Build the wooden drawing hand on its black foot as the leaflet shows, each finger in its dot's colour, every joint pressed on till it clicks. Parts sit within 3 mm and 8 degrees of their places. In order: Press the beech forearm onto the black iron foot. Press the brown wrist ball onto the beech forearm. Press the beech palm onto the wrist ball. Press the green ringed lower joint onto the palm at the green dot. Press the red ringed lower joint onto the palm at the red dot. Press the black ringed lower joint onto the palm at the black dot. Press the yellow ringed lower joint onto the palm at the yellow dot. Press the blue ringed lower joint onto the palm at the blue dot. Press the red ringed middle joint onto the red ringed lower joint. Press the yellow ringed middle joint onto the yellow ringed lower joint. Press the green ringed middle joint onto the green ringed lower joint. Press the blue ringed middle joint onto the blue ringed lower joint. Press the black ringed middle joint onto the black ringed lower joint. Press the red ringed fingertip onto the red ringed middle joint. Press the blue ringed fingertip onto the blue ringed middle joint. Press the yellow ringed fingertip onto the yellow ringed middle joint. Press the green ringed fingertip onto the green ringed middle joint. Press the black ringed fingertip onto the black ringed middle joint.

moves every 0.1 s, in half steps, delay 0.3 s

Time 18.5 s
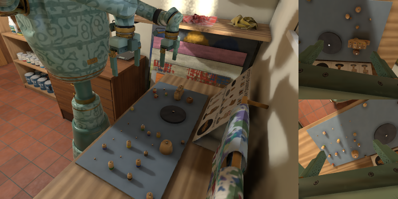C536 R482575400501600499562500578110e423499363 L530594462500600500563500578110e519549532

hold
R498500501 B501498504
B505494516
B511488531
B516483544
B520479556
R500500497 L499498498 B523475565
B525473569
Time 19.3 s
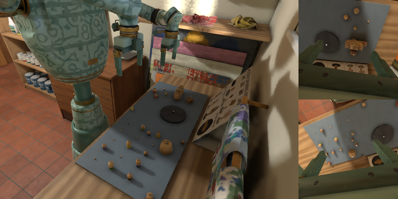C536 R486575401501600499557500582110e429499360 L530594465500600500557500582110e516549534

B525473570
L500500500 B524474568
B522477562
B519480552
B514484540
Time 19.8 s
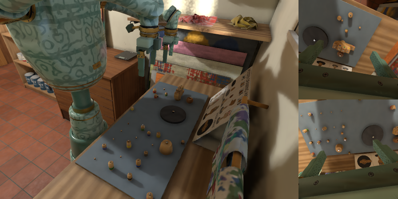C536 R504575404501600500535500594110e457499351 L530593477500600500535500594110e500549541

B509490525
B504496510
hold
hold
hold
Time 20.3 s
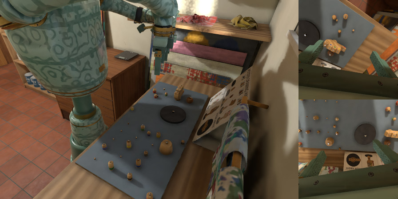C536 R514575408501600500520500598110e479499348 L529594484500600500521500598110e488549543

hold
hold
R498508501e500510500 L500508500e504492505
R498524501e502524499 L498524501e507494510
R500538500e502536499 L498536501e507506510
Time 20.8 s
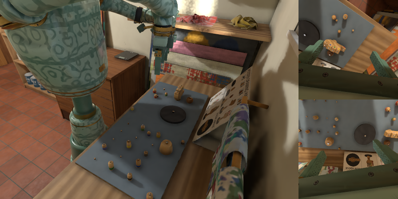C536 R514575408501600500520500598110e479499348 L529594485500600500520500598110e487549543

R500548500e504544499 L500546500e506518508
R500550500e504546499 L500550500e505524506
R500546500e504546499 L500548500e505530504
R500542500e503544498 L499542498e505532504
R499542498e503544498 L499542498e505532504
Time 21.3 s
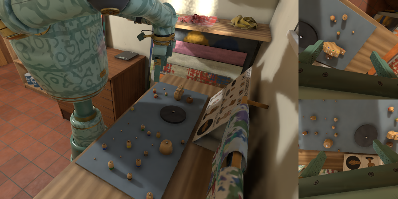C536 R514586408501600500520500598110e480509348 L529604485499600500521500598110e489551545

R499544498e503544498 L499542498e505532504
R500542500e504542499 L500542500e505534504
R498540501e505542496 L498540501e505534504
R498532501e503538498 L498532501e505528504
R500518500e502524496 L499518498e505516504
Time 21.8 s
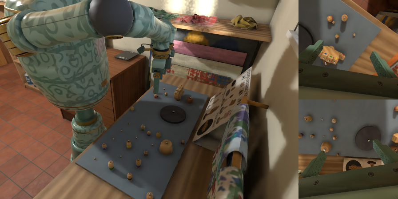C536 R514597408501600500520500598110e481519348 L529615485500600500521500598110e490558546

R499506498 L499506498e502504503
hold
hold
hold
hold
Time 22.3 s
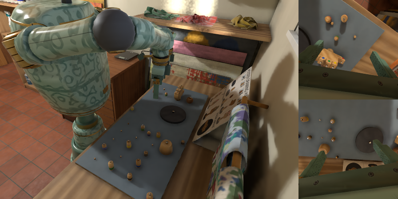C536 R514603408501600500520500598110e481527347 L529621485500600500521500598110e492564547

R503504488 L513500490
R506510471500502500500 L529502478500502500500
R511518452 L548504464500504500500
R515526436500502500500 L565508453500504500460
R519532426500504500500 L579514445500504500460
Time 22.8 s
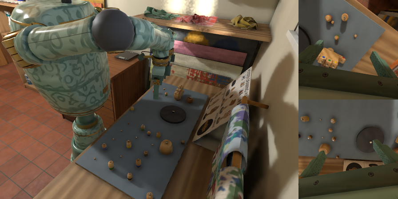C536 R515603406501600500520500598110e481527346 L531621484500600500521500598110e492564546

R520538420500506500468 L585520441500506497460
R520542420500506500500 L586528438500506497500
R517548422500504500500 L583534440500506497500
R516552425500504500500 L576544448500506497500
R515558431500504500500 L565550456499504496477
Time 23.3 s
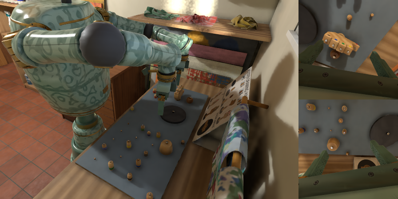C536 R520613386500600500525500597078e476533334 L553627468498600500526500597110e506569522

R512564443497504500500 L543552470499504496500
R510564457497504500500 L521544484
R506554475500504500500 L509526496
R502542489
R499522496
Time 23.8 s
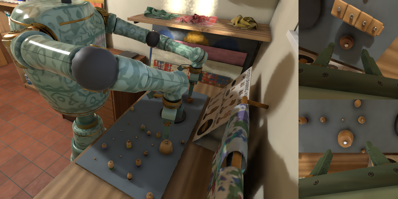C536 R524628370500600500528500596078e474541328 L567638458498600500529500596063e510573502

R499506498
hold
hold
hold
hold
R498498501
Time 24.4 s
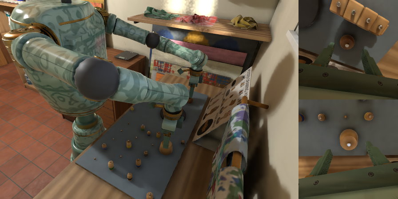C536 R525635367500600500529500596078e474547328 L568640458500600500530500596063e510574499

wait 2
R500522503499500498500
R498546504500500497500
R497558502
R498556501
R498546501
R498534501
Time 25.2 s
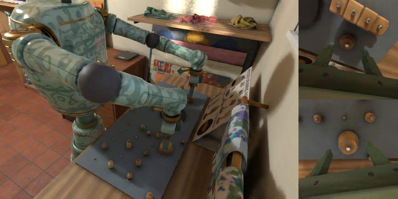C536 R525642367501600500529500596078e475550329 L568640458500600500530500596063e510574499

R498518501
hold
hold
R499498498499500498460
R499498498500500500460
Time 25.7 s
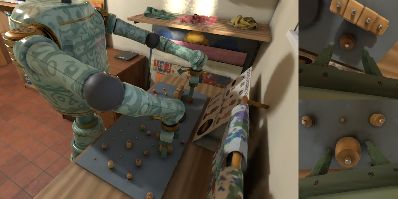C536 R525651368501600500529499596078e476557331 L568640458500600500530500596063e510574499

R500500500500500500460
R500500500500500500490
R498498501500500500490
R498486501500500500490
R501470504500502500500
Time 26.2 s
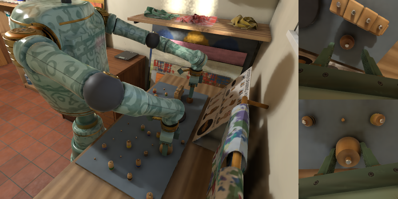C536 R525651367501600500529500596053e476557331 L568640458500600500530500596063e510574499

R505456524500504500500
R509450546500508500500
R515460569500510500500
R516474588500510500500
R519482596500510500500
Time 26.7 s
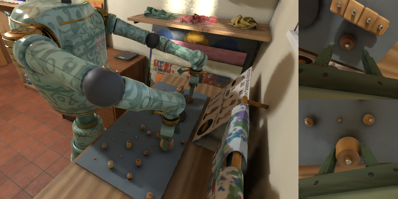C536 R526644371501600500531499595053e476554331 L568640458500600500530500596063e510574499

R520486593500510500500
R518492594500510500500
R518494594502510499500
R519496591502510499500
R515496584500508500500
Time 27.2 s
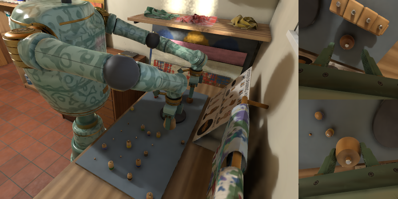C536 R531638397501600500541500591053e486552350 L568640458500600500530500596063e510574499

R512496566500508500500
R509498546500506497500
R504498525
R500498507
hold
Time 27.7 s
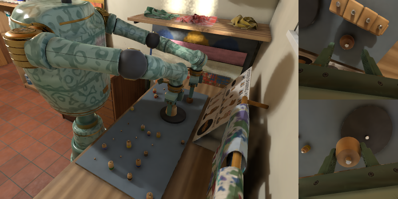C536 R535638417501600500549500587053e489555368 L568640458500600500530500596063e510574499

hold
hold
R511506522 L498536497500502500500
R521514542 L498568494
R522518543 L500566497
R516520531500500500500 L500542500500500500500
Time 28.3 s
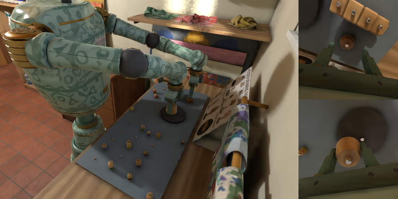C536 R536638420501600500549499587053e489556371 L568643458500600500530500595063e509576498

R506522515 L499518498
R501526504
R500526500 L500500500
R500524500
R497526500
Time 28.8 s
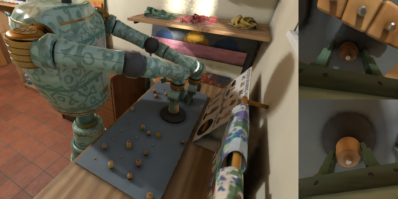C536 R540643427500600500549500587053e488562382 L568653457499600500530500595063e508579492

R499526498
R497526500
hold
hold
hold
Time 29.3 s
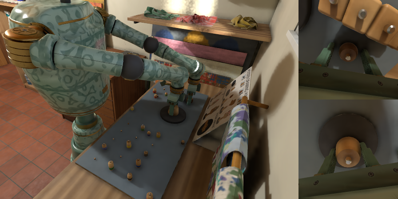C536 R540647427501600500548499588053e487565385 L567653457500600500530500595063e508579492

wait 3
L506500501
hold
hold
L503502500
hold
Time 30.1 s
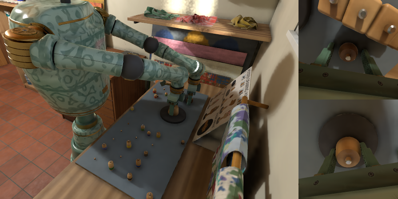C536 R540647427501600500548499588053e487565385 L568653457500600500530500595063e508579492

R497520500
R497508500
R497502500500500500522 L503500500500500500460
L502498499500500500460
L499498498500500500460
L497500500500500500490
L498500501500500500490
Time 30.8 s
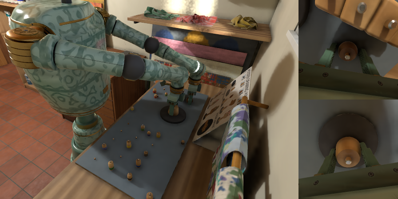C536 R540647427502600500548499588053e488565384 L569654458499600500530500595040e508579492

L500500500500500500490
hold
hold
R500490500 L498490501
R500474500 L498474501
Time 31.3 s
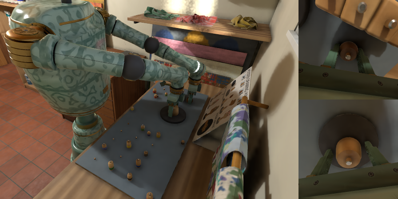C536 R540647427501600500548500588075e488565384 L569654457499600500530500595040e508579491

R496454495 L496452498500502500500
R489438488 L490430493500506500500
R474438469 L476418478500510500500
R453450445 L457418460498512501500
R437468427 L441428445500514503500e507470520
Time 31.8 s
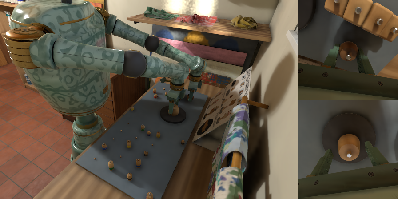C536 R539640426502600500548499588075e489561381 L568646457500600500532500595040e508578495

R430482420 L429446436501514502500e508476504
R429492419 L425464431501514502500
R429496419 L425480431500514503500
R430500420500500503466 L439498443500510503500
R429502419 L460516463500508500500
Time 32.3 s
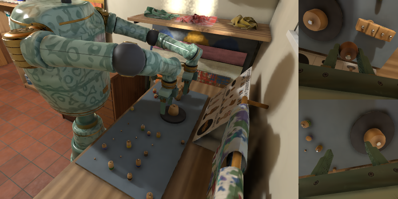C536 R525630409502600500548499588075e488547357 L554628444501600500543500590040e510571502

R430504417 L477522480
R429506419
R430508420
R429508419
R430510420
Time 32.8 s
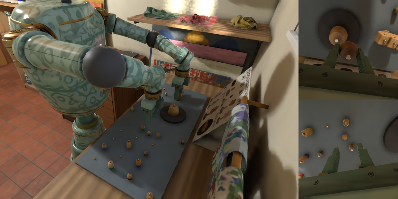C536 R505631385502600500548499588041e474542329 L543630433500600500549500587040e510573498

R430510420e421510432
R427512420e403530428
R429512419e389538433
R431510422e386532445
R435512427e390530460
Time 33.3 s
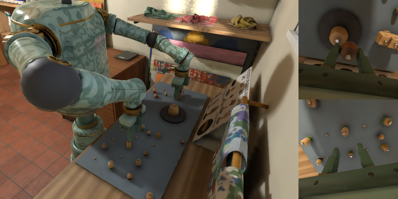C536 R486634364502600500548499588041e453544309 L543630433500600500549500587040e511573498

R443512438e397524470 L498502501
R458508451
R474506469
R489502488
hold
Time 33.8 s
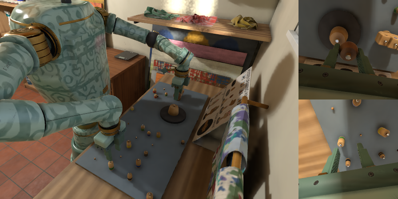C536 R471636345502600500548499588041e425550298 L543629433500600500549500587040e510573498

hold
R500500500
hold
hold
R499500498 L496498501
hold
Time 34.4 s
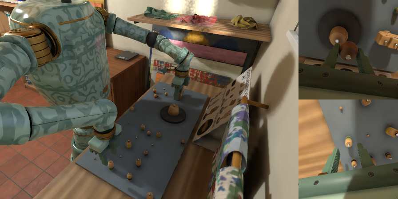C536 R470637344501600500548499588041e423551298 L543630433500600500549500587040e510573498

R500500500
hold
hold
L492506483
L483512468498500501500
L483516468
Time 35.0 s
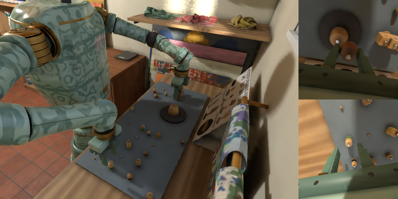C536 R470637344501600500548499588041e423551298 L542629433500600500549500587040e510573498

L488518474
L493522488
L498526497
L498526501
L498524501
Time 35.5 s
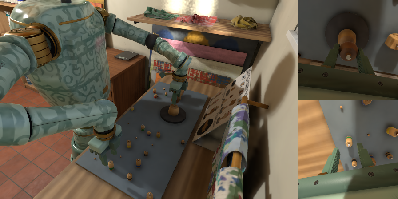C536 R470637343501600500548499588041e423551298 L539633427499600500549501587040e510575493

L500522500
L500522500
L498522501
hold
L498520501501500502500
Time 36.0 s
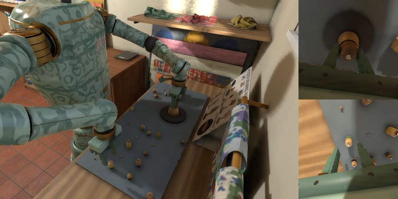C536 R470637344501600500548499588041e423551298 L539639426499600499549501587040e508578492

hold
L498518501
L498512501
L498504501501500502522
L498502501
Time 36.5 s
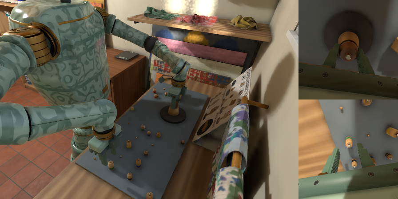C536 R469637344501600500548499588041e423551298 L539639426500600499549501587040e508578491

hold
hold
L498496501
L500482500
L500468500500502500500
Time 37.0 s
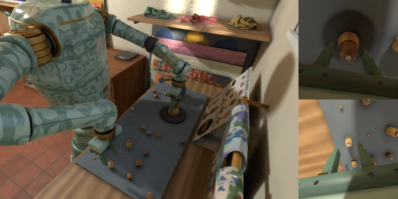C536 R470637344501600500548499588041e423551298 L539639426499600500549501587062e508578491

L500462503500512500500
L502464506500522500500
L505470514500532500500
L506472521500536500500
L508478527500536500500
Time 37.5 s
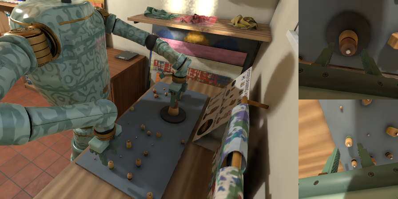C536 R470637344501600500548499588041e423551298 L539632427499600500557501582062e510574493

L507484530500538500500
L510488533500538500500
L511490534500536500488
L510494533500536500500
L511498534500536500500
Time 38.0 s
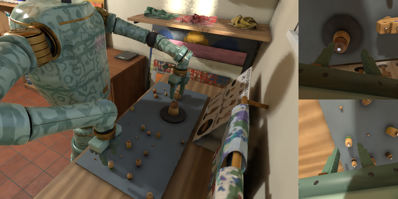C536 R470637344501600500548499588041e423551298 L541627433499600500580501560062e510573498

L511498534500536500500
L509500536500536500500
L508502534500536500500
L511502534500536500500e493512520
L511502534500538500500e493512518
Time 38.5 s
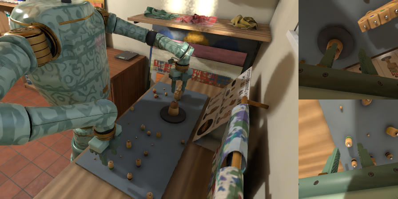C536 R470637344501600500548499588041e423551298 L544626442499600499596501530050e509573505

L511504534500538500500e492510519
L511504534502536499500
L511504534502536499500
L510506533500538500500
L510506533500536500500
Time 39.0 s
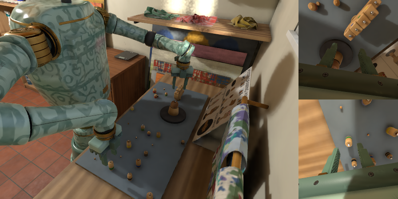C536 R470637344501600500548499588041e422551298 L547627452499600499600501494050e507576511

L510506533500534500500
L507506530500532500500
L505506524500526500500
L505504516499518498500
hold
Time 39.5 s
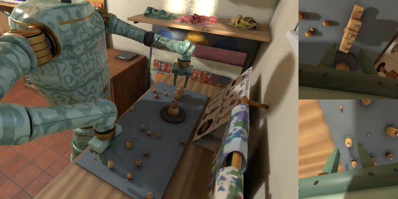C536 R470637344501600500548499588041e423551298 L550628461499600500592501461050e505577516

L500500503502502499500
hold
hold
L500542500
L501580502
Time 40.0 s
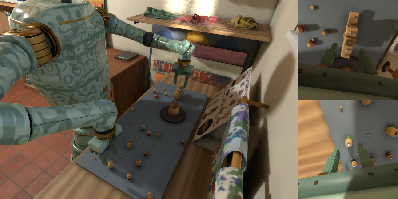C536 R470637344501600500548499588041e423551298 L551629464500600500587500451050e504578518

L500574503
L500546500
L500520500
hold
hold
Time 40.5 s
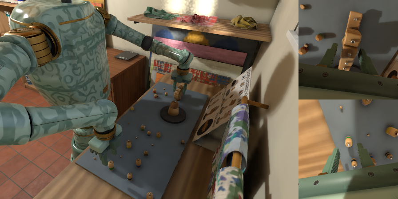C536 R470637344501600500548500588041e423551298 L551643464499600500587501451050e502584516

L498500501500500500460
L498500501500500500460
L499498498500500500462
hold
L500496500
